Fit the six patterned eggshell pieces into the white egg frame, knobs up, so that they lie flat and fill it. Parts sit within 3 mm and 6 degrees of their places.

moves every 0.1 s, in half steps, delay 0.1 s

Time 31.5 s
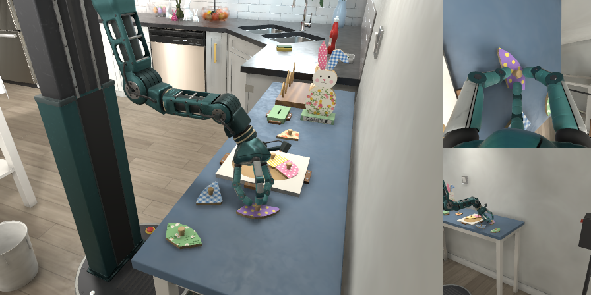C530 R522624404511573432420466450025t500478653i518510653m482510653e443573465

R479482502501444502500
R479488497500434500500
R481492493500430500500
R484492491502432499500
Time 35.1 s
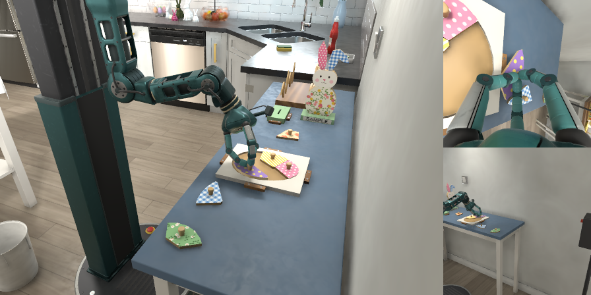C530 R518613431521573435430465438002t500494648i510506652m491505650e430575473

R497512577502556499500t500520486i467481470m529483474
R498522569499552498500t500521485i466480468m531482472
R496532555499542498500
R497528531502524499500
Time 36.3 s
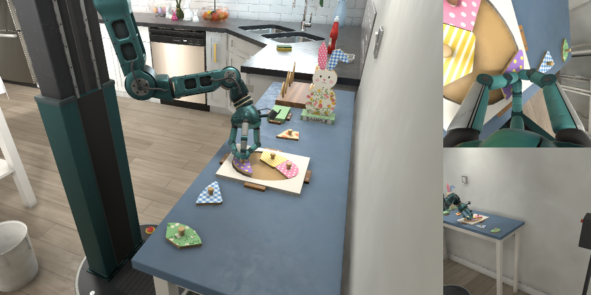C530 R516622450491572432410465475002t500494648i510506652m491505650e440574476

R500514500
R498510501
R497506499
R496506498
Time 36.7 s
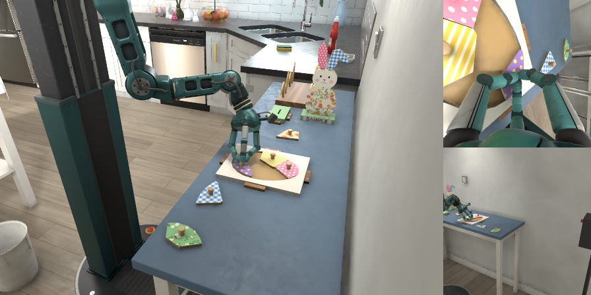C530 R516624450491571431410464475002t500494648i510506652m491505650e441573476

R496504498
R497502499
R498502501
hold
R498502501500500500500t500516490i472484476m525486480
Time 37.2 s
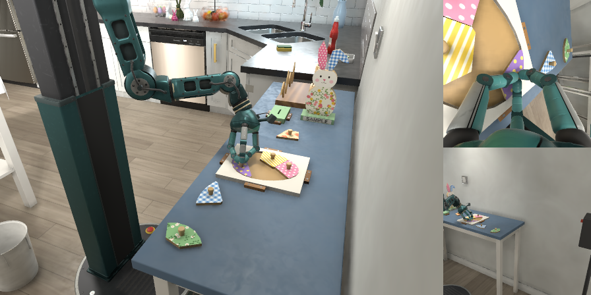C530 R516625450491571430410464475002t500494648i510506652m491505650e440574476

Rt500518488i469482472m528484476
Rt500521485i466480468m530482472
Rt500516489i473484477m524486480
Rt500506497i490494494m509495495
Rt500499500i501500500m499500500
Rt500498500i501501500m499501500
Rt500497500i502501500m498501500
Rm498501500
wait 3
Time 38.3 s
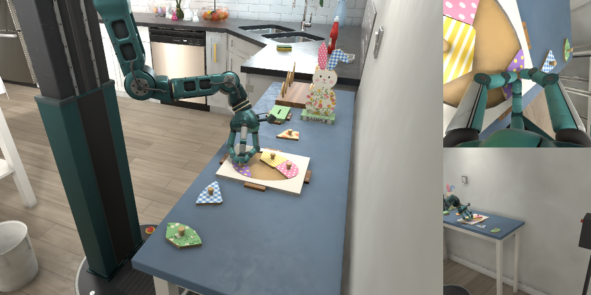C530 R516625450491571431410464475008t500491648i513507652m489506650e440574476

R502496503
R499484506500502500500
R491458501502512499500t500501500
R481438489502522499500t500494502i504502500m496502501
R462448451503536498500t500491503i505503500m494503502
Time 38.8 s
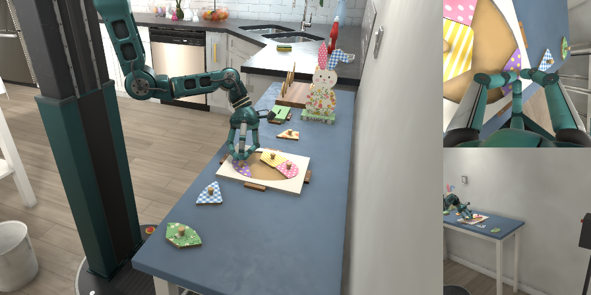C530 R515620450488572431409464478008t500491648i513507652m489506650e440574476

R449470414503544498500t500491503
R447490403503544498500t500494502m496502501
R455500415502538499500
R467506437500524500500
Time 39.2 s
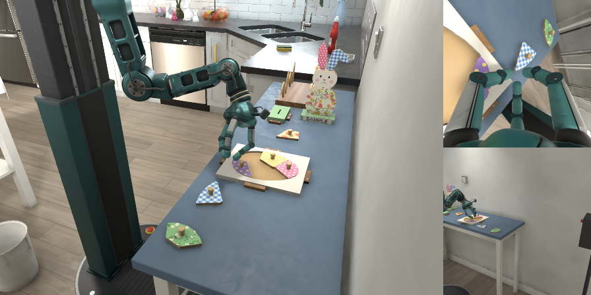C530 R504613436471574440406466504022t500481652i517510652m484509652e439574474

R481510462500512500500
R490508485
hold
hold
